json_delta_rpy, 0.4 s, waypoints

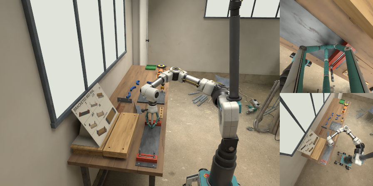R 561 -66 22, 0 0 -100, 13 -99 0, 1, tips 0 -6 197, 6 3 198, -7 4 198. Base. Camera 433 1161 907, 16 -89 -43, -98 -18 0

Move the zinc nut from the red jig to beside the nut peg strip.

{"arm": {"position": {"x": 0.7, "y": -11.6, "z": 75.4}, "rotation": {"roll": 0.1, "pitch": 0.1, "yaw": 0.5}, "grip": 0.12, "thumb": {"thumb_x": 0.0, "thumb_y": 16.8, "thumb_z": -6.6}, "index": {"index_x": -23.0, "index_y": -13.9, "index_z": -12.0}, "middle": {"middle_x": 23.9, "middle_y": -13.0, "middle_z": -12.0}}, "base": {"forward": 0.2, "left": -0.1, "turn_left": 0.0}}
